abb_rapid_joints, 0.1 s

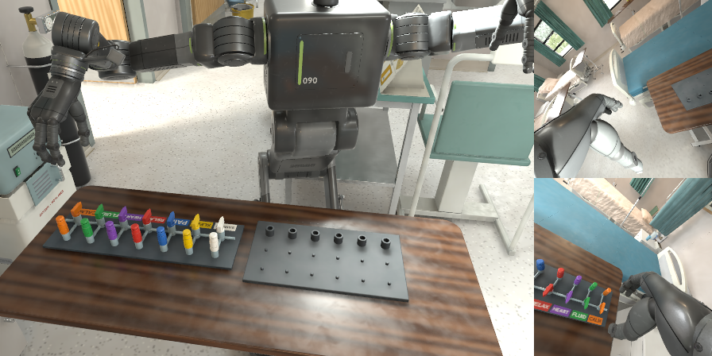R joints 129 113 -99 117 -109 86 -152, 306 -559 1046, 0 0 -100, 90 -44 0, 61, tips 15 9 125, 24 84 126, 6 85 125, -10 40 66, -22 39 60. L joints 120 65 -64 121 95 -107 56, 352 267 1227, 0 0 -100, -100 0 0, 96, tips 15 12 123, 21 -106 124, 4 -106 125, -13 -107 122, -28 -104 102. Torso joints 284. Base. Camera 1052 -239 1476, -82 8 -57, 9 100 0
T_ROB_R: MoveAbsJ [129.5,112.5,-99.0,117.4,-109.3,86.0,-152.3], vmax, fine, tool0;
T_ROB_R: g_MoveTo 60.5;
T_ROB_R: Set_thumb [15.1,8.7,124.7];
T_ROB_R: Set_index [23.7,84.0,125.5];
T_ROB_R: Set_middle [6.0,84.6,125.2];
T_ROB_R: Set_ring [-9.7,40.5,65.8];
T_ROB_R: Set_little [-21.7,38.7,59.6];
T_ROB_L: MoveAbsJ [120.3,64.5,-64.4,120.5,95.3,-106.8,55.9], vmax, fine, tool0;
T_ROB_L: g_MoveTo 96.0;
T_ROB_L: Set_thumb [15.1,12.0,123.1];
T_ROB_L: Set_index [21.1,-105.7,124.2];
T_ROB_L: Set_middle [4.0,-106.2,125.3];
T_ROB_L: Set_ring [-12.5,-106.9,121.6];
T_ROB_L: Set_little [-28.1,-104.4,102.2];
Set_torso [283.5];
Set_base [0.0,0.0,0.0];

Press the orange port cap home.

Stop;
